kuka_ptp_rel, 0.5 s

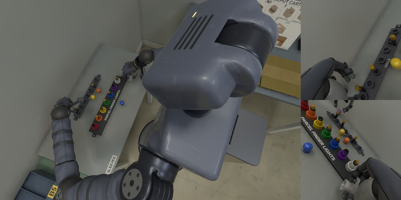R joints -5 43 -23 123 28 -59 14, 404 -203 929, 0 0 -100, 90 45 0, 11, tips 15 29 124, 15 65 125, 7 45 62, -10 43 56, -22 42 51. L joints 48 31 -65 83 40 -51 26, 608 117 936, 0 0 -100, -90 43 0, 35, tips 15 -21 124, 24 -72 125, 7 -72 126, -10 -40 66, -21 -39 60. Torso joints 855. Base. Camera 96 153 1777, 14 -31 -94, -90 -44 0

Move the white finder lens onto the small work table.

R: PTP_REL {A1 -9.56, A2 -4.00, A3 2.87, A4 -2.58, A5 -11.94, A6 5.26, A7 7.83}
R: GRIP(0.0)
L: PTP_REL {A1 0.04, A2 -0.10, A3 -0.02, A4 -0.22, A5 0.09, A6 0.06, A7 -0.11}
L: GRIP(35.2)
